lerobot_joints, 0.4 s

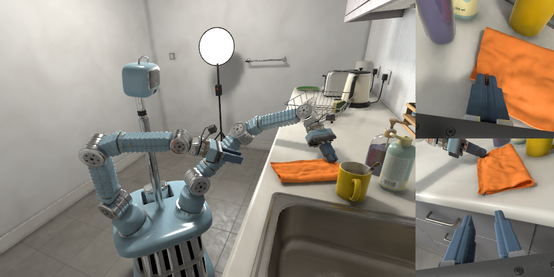R joints -43 22 22 91 -10 19 173, 362 293 953, 30 88 -38, 95 -33 0, 30. L joints 93 28 83 51 -11 70 133, 487 626 920, 81 -14 -57, -17 -98 0, 3. Torso joints 252. Camera 1012 -49 1350, -87 30 -39, 36 93 -7
{"right_j1.pos": -42.8, "right_j2.pos": 21.9, "right_j3.pos": 22.3, "right_j4.pos": 91.2, "right_j5.pos": -9.8, "right_j6.pos": 19.4, "right_j7.pos": 172.6, "right_grip.pos": 32, "left_j1.pos": 92.6, "left_j2.pos": 27.5, "left_j3.pos": 82.8, "left_j4.pos": 51.2, "left_j5.pos": -11.4, "left_j6.pos": 70.1, "left_j7.pos": 133.4, "left_grip.pos": 3, "t1.pos": 252.3}

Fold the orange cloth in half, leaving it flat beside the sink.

{"right_j1.pos": -42.8, "right_j2.pos": 21.9, "right_j3.pos": 22.3, "right_j4.pos": 91.2, "right_j5.pos": -9.7, "right_j6.pos": 19.4, "right_j7.pos": 172.6, "right_grip.pos": 32, "left_j1.pos": 90.1, "left_j2.pos": 27.1, "left_j3.pos": 81.5, "left_j4.pos": 49.3, "left_j5.pos": -12.0, "left_j6.pos": 70.8, "left_j7.pos": 134.6, "left_grip.pos": 4, "t1.pos": 252.2}
